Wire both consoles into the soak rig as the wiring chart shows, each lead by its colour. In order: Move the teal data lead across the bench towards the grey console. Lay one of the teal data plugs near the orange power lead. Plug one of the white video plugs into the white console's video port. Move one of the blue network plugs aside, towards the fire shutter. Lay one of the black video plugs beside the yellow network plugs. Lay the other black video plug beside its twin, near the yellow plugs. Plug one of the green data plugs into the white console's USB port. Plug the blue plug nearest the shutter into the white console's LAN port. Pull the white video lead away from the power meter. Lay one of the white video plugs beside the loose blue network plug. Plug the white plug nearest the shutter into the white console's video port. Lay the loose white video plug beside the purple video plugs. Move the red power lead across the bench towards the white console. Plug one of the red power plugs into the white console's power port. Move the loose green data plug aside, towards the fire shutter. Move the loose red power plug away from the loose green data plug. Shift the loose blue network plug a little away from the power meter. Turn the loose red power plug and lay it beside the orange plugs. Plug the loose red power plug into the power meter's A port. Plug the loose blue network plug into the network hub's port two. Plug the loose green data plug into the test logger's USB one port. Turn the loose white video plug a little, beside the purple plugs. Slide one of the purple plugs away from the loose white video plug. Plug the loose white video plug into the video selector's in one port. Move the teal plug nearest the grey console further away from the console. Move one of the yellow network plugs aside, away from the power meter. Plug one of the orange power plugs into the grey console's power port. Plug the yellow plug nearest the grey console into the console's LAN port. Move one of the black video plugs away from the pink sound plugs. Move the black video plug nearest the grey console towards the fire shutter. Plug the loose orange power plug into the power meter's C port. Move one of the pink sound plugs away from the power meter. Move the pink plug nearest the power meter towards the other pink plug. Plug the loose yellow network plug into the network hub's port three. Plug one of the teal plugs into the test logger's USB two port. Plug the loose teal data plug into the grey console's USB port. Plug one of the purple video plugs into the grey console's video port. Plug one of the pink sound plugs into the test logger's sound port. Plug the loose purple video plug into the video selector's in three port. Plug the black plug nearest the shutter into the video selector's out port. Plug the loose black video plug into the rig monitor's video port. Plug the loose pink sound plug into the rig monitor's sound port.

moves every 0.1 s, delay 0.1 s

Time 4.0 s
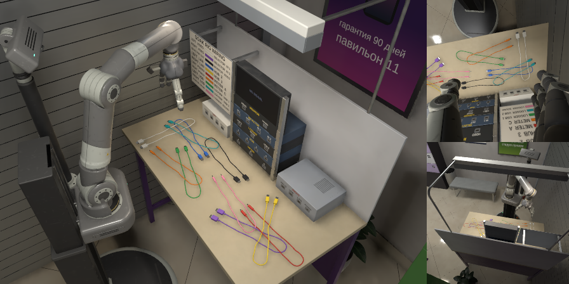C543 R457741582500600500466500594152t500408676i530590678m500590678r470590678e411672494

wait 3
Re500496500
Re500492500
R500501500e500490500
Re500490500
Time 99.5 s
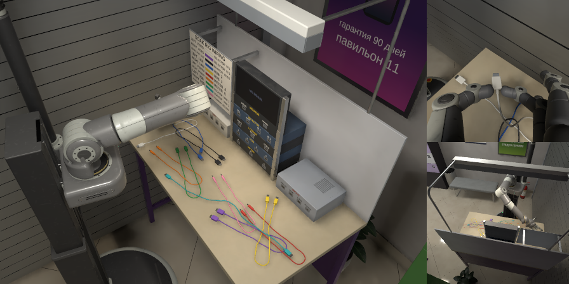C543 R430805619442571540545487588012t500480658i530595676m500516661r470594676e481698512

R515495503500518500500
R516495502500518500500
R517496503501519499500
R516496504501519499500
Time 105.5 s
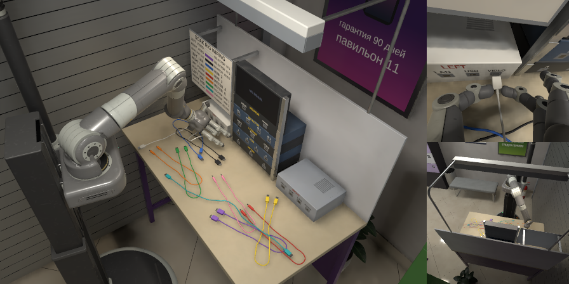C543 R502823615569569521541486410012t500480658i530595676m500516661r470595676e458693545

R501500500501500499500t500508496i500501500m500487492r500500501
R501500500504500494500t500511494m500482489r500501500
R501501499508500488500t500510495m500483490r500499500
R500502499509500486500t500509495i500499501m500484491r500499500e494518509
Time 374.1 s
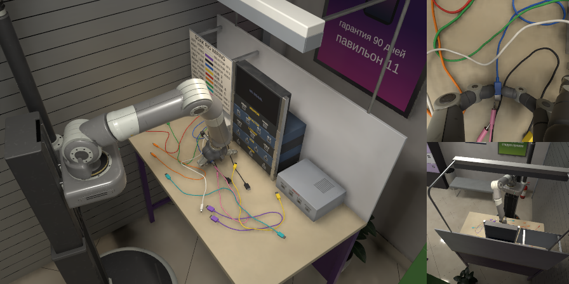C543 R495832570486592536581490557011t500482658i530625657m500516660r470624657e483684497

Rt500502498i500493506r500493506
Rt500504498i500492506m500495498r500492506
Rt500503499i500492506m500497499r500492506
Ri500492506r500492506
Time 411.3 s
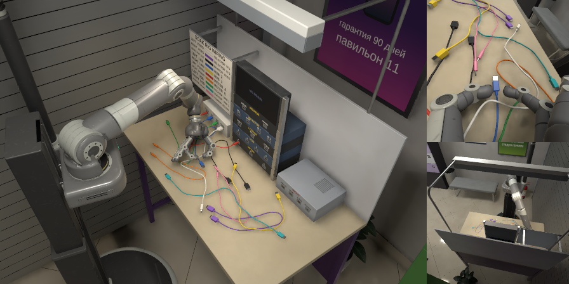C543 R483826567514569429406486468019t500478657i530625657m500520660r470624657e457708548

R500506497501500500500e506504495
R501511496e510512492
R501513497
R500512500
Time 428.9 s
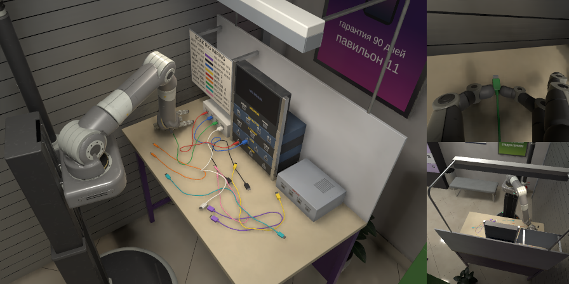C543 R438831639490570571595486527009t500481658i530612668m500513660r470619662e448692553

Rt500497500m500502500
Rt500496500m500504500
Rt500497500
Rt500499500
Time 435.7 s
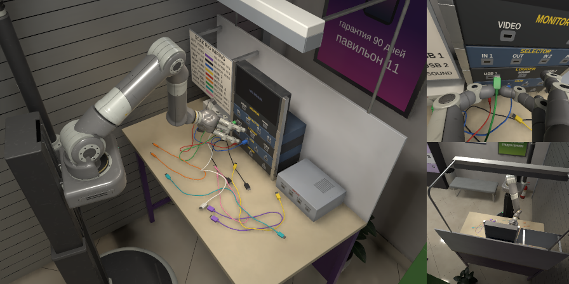C543 R518787584581549531539492408008t500482659i530595676m500513660r470595676e460663524

R503510506493498513500
R502508505494498511500
R502505503495498509500
R502505503496498507500
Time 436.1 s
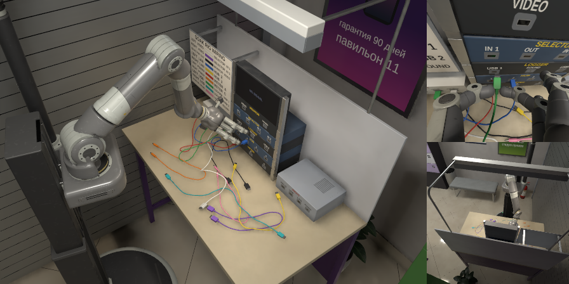C543 R519792587571565527543491410008t500482659i530594676m500513660r470595676e459660522

R501505503497499506500
R501503502498499504500t500505497m500492496r500499500
Rt500504497m500495497r500501500
Ri500502499r500503499
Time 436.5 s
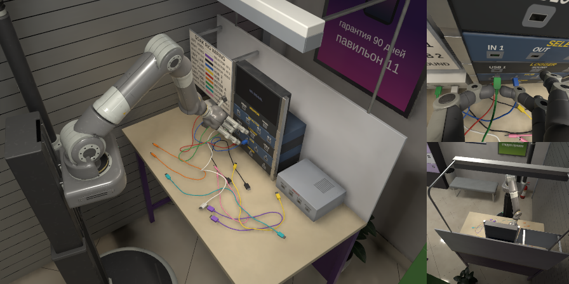C543 R520794588565571526545490411008t500482659i530594676m500513660r470594676e459659522

Rt500504498i500504499r500504498
Ri500504498
R500500500500500502500
R501500500502498505500
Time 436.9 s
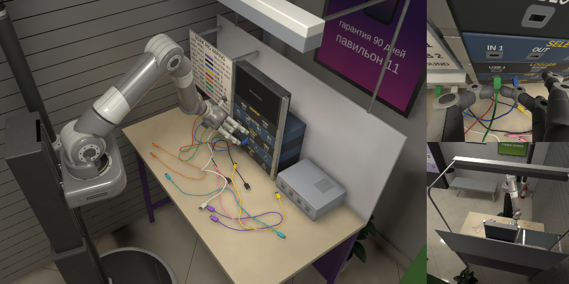C543 R520794588565572526545491411008t500482658i530598675m500513660r470598674e459659522

R503499500503497507500
R504499499502498505500t500504497i500499501m500493496r500499501
R503499501t500505497i500497502r500498501
R503500503t500504498i500498501m500494497
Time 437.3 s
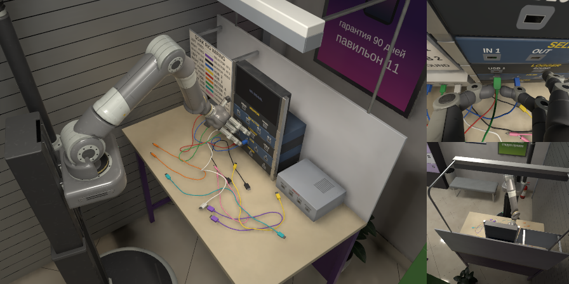C543 R521794588559576530548497413008t500482658i530598674m500513660r470598675e460658519

R504500502r500499500
R504500501i500501500r500501500
R503500501
R501500501
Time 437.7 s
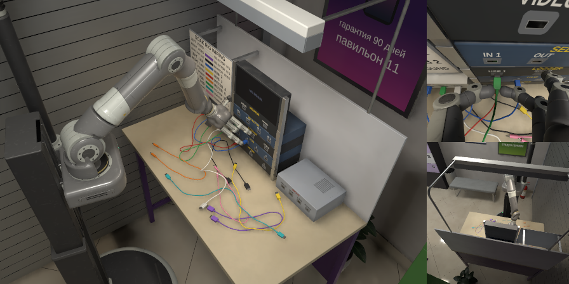C543 R522794589558576530548497413008t500482658i530598675m500513660r470597675e461658519

hold
Ri500498500r500498501
Rm500493497
R501500500501500499500t500505497
R501500499503499497500t500506497m500491496
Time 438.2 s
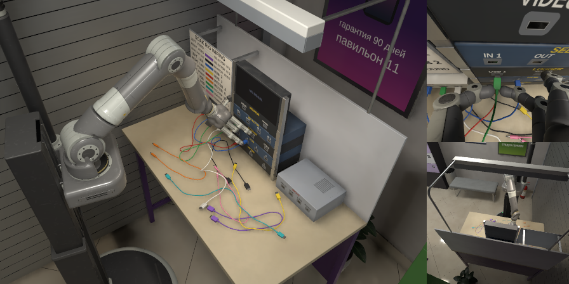C543 R522794589559575530548497413008t500482658i530596675m500513660r470597676e461658519

R501501499505498495500i500500501r500499500
R501501499506497494500t500507496m500489494
R501501499507497493500t500508495i500499501m500488493r500499500
R501501499508498490500t500509495m500486492
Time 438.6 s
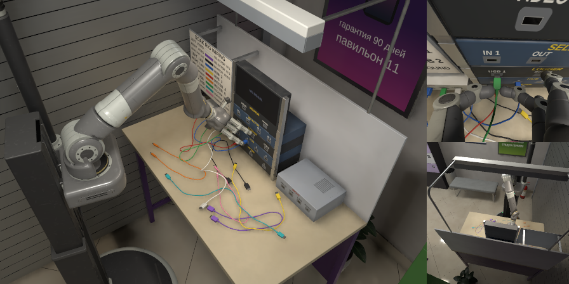C543 R522794588562570536551499414008t500482658i530596676m500513661r470595676e465661515

R500501499509499487500t500510494m500484491
R500501500509499486500t500511493i500499500m500482489e519528493
R500502500509499486500t500512493
R501502500510499485500
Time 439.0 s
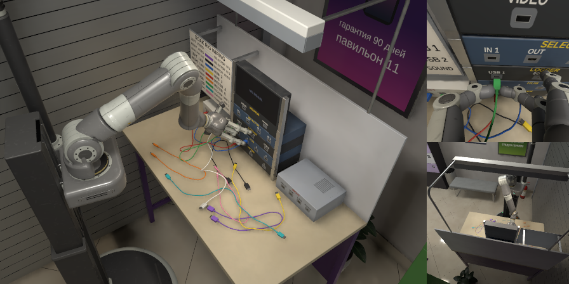C543 R522794588572553545553500415008t500482658i530595676m500513661r470595676e473670511

R501502501509499486500
R502501501506500491500
R504500502
R505499503
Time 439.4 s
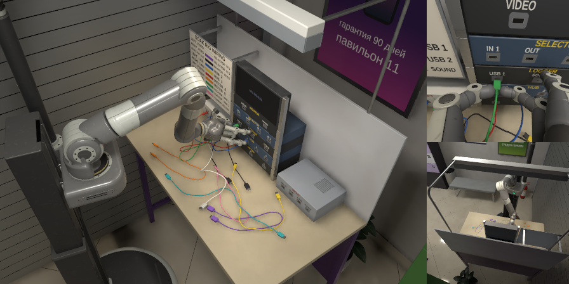C543 R522794588579534550553501416008t500482658i530594676m500513660r470595676e478682510

R506500503500501499500
R507501504
R508500504
R510500504
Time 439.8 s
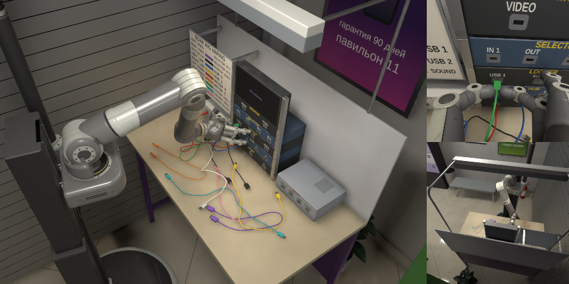C543 R523794589580533550553501415008t500482658i530594676m500513660r470595676e478683511

R511500504
R508501503
hold
R507501503
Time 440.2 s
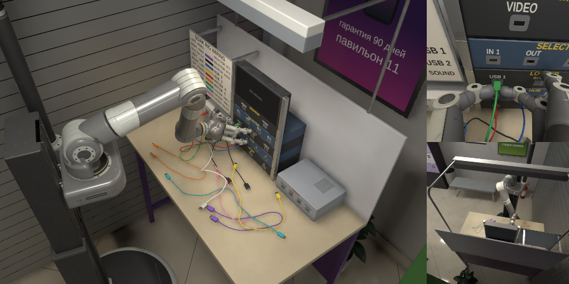C543 R524793590580532550553501415008t500482658i530595676m500513660r470595676e478683511

hold
Rt500509495m500486492
R505500502t500503499m500495498
R503500501t500499500m500501500
R500500500t500497500m500502500
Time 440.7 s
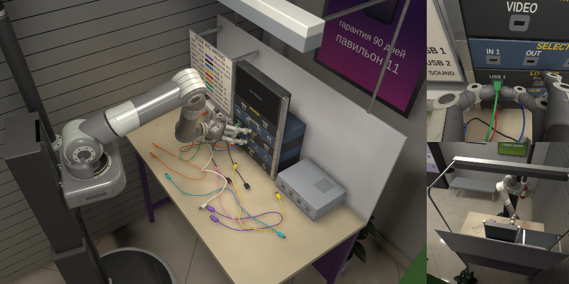C543 R524793590580532550553500415008t500482658i530595676m500514660r470595676e478683511

R498500498t500496500m500503500
R495498496t500495500m500505500
R493494495t500494500i500515492m500509500r500514493
R490486491i500520489r500517491
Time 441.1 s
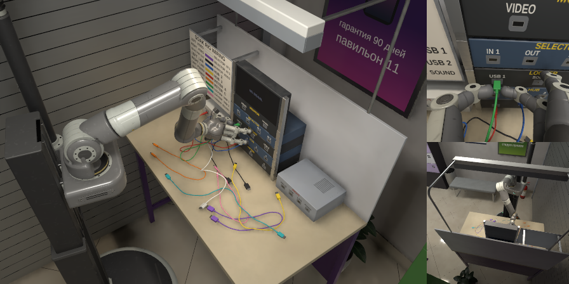C543 R523793589580532550553500415015t500478658i530595676m500517660r470595676e478683511

R488481485499501501500i500520488r500517490
R490485475495501506500i500515489r500516489
R494494465491501511500i500510492r500513490
R500506458489501513500i500507494r500509493
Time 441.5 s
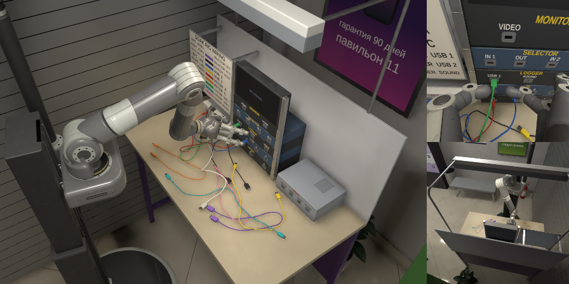C543 R518787582579537548552500415026t500474658i530617663m500524660r470615665e476673506

R503517456489501513500
R501521454489501514500r500502498
R497520453488501514500i500501499
R490518453489501514500r500501499
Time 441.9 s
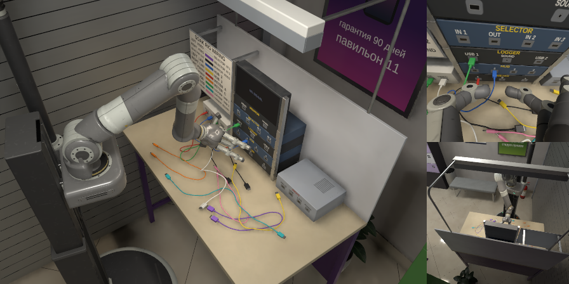C543 R518793563571559539551496414027t500474658i530624658m500524660r470624658e472661497

R484516455490500513500r500504496
R480515455490500512500r500504496
R478513456491500510500
R477512457493500509500
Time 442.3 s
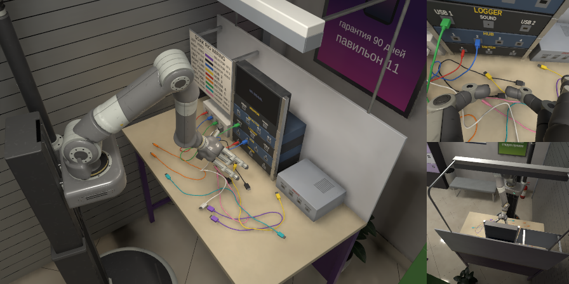C543 R511801542558576529552493415027t500474658i530624657m500524660r470622659e469654491

R475513457494500508500r500503497
R475513457494500507500r500503497
R474513459494500507500
R474515459493500508500
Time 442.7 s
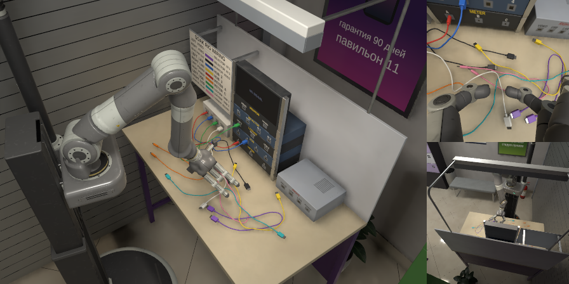C543 R500807523548585521553491416027t500474658i530624657m500524660r470621660e468652484

R475519461493500508500r500503497
R479525466495500506500
R482529472497500504500
R489528482r500503497
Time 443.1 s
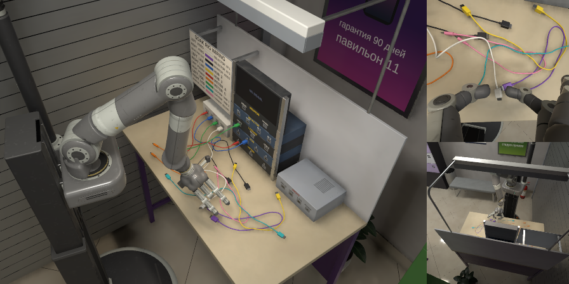C543 R489815506539591513554489417027t500474658i530624657m500524660r470620661e471656479

R494524491499501501500
R497514497r500503497
Rr500503497
Rr500506495
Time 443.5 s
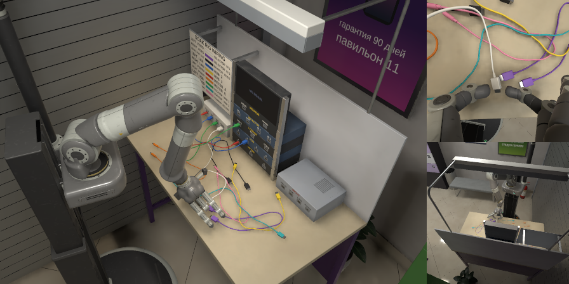C543 R485825500537592512554489417027t500474658i530624657m500524660r470619662e478666476

hold
Rr500505496
Rr500503497
R501502500
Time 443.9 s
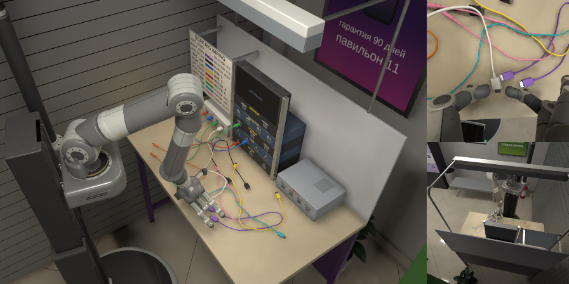C543 R485825500537592512554489417027t500474658i530624657m500524660r470623658e478666476

R502505500500501500500
R502510500500502500500
R501514500
R500514500
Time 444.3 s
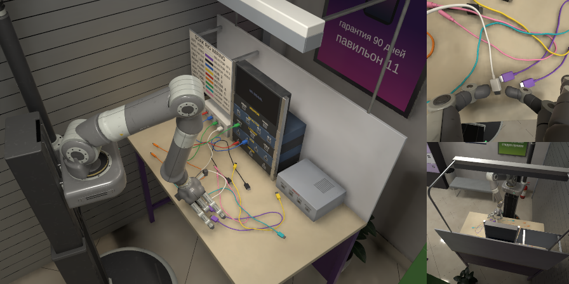C543 R486828501537592511553489416027t500474658i530624657m500524660r470625657e479668477

R500510500
R500505500
hold
hold
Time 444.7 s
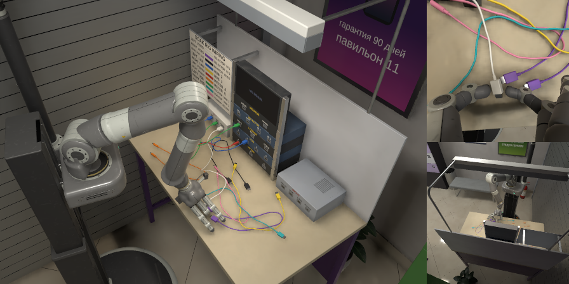C543 R486832501537592511553489416027t500474657i530624657m500524660r470625657e481673477

Rt500504500m500495500
hold
R500500499t500504500m500495500
R500500499t500503500m500495500
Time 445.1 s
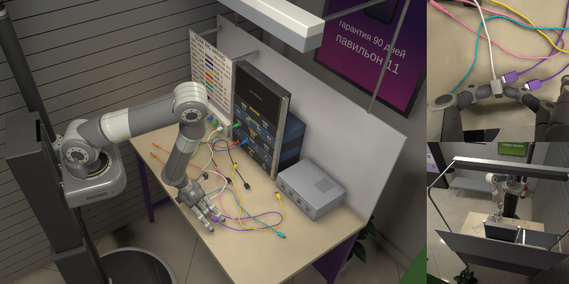C543 R486832501537592511553489416020t500477657i530624657m500520660r470625657e481673477

Rt500499500m500498499r500499501
Rt500500499i500495504m500496498r500495504
Ri500493506r500493506
Rt500503499i500492506m500496498r500492506
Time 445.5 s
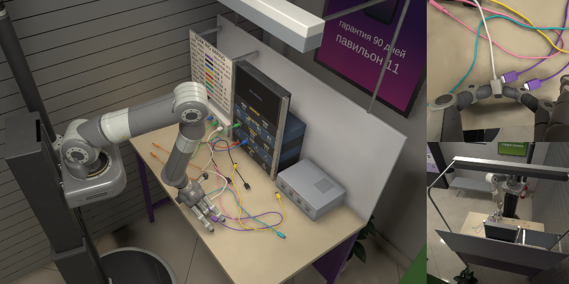C543 R486832500537592511553489416018t500477657i530622659m500518659r470622659e481673476

Ri500492506m500496499r500492506
Ri500492506r500492506
Rt500503499i500492505r500492505
R500495500500498500500i500492505r500492505
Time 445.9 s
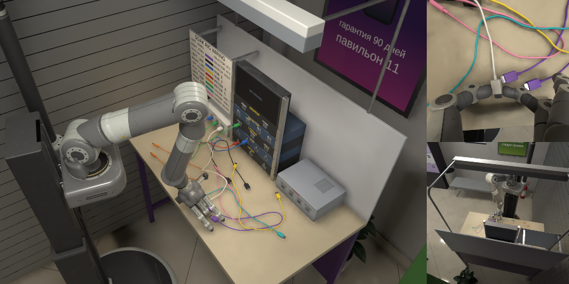C543 R486832500537592511553489416017t500477657i530612667m500518660r470613666e481673476

R499486500500495500500i500495503r500494504
R498481499500490500500t500503499i500498501m500496499
R497481499500486500500t500504499i500497502m500495498r500497502
R497485499501483500500t500505498i500495503m500494497r500495503
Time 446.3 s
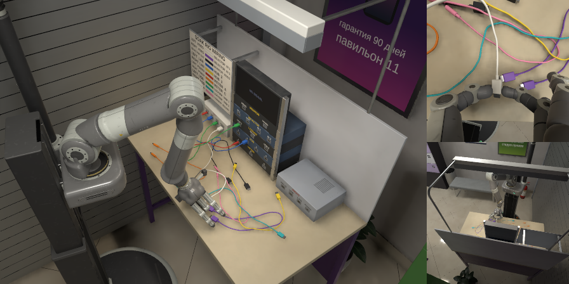C543 R486826500536592515562488422015t500478657i530606670m500517660r470606671e479667475

R497488499501482500500t500505498i500494504m500493497r500495503
R497491499500482500500t500505498i500493503r500494503
R497493499500482500500i500494503
R497494499500482501500m500493497r500496502
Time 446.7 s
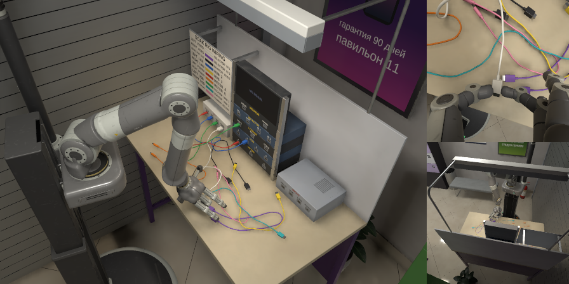C543 R484821500531592524580488442013t500479658i530598674m500516660r470600674e475661469

R498495499500482501500t500505497i500498501r500496502
R497497499501481500500
R497498500501481500500
R498499499500482500500
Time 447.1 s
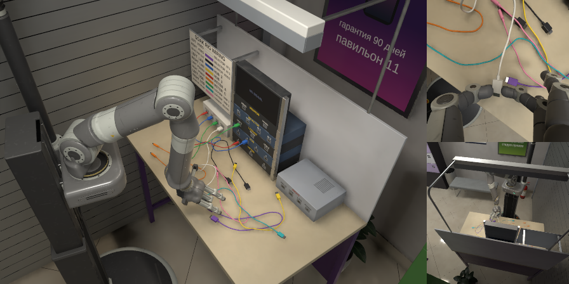C543 R482819500523592532594488467013t500479658i530596676m500516660r470596676e472658462

R498500499500482501500
R498501500500482501500e497503479
R498501499501482500500
R498503500501482500500
